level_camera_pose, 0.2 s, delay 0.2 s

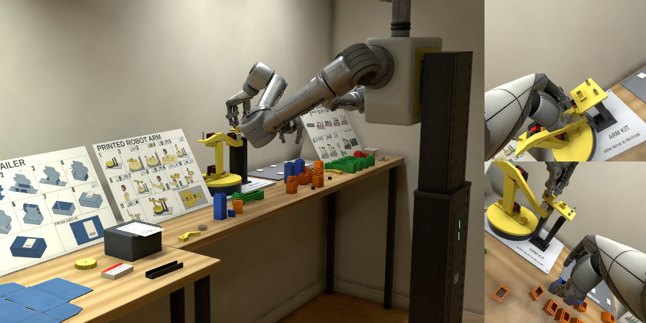R 188 413 2495, 0 100 0, -84 0 54, 26, tips 14 21 134, 17 80 135, 7 47 80, -11 44 71. L -15 346 2455, -3 100 1, 81 3 -59, 7, tips 17 -39 134, 26 -62 135, 6 -62 135, -11 -47 60. Base. Camera 604, 0 20 98, 100 0 0
R547603874500600500416500554026t500500500i500500500m500500500r500500500 L496587864497600501581503441007t500500500i500500500m500500500r500500500 B500500500

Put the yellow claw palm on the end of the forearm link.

Rt500499500m500501500r500501500 L496587864498600503580503441000t499471487i496515494m500514492
